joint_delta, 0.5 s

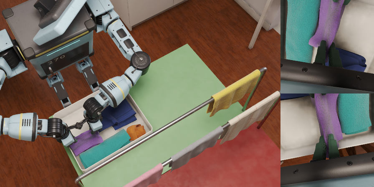R joints 121 42 -115 109 95 -58 -27, 464 -161 894, 1 21 -98, 100 0 1, 8. L joints 99 10 -88 90 78 -77 -11, 468 -62 892, 3 -23 -97, -100 0 -2, 9. Torso joints 443. Base. Camera 1155 -113 2372, -44 21 -87, 51 86 -4

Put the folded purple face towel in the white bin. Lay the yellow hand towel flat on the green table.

R489528475597390529605498 L479517473595431509582496 B500500500
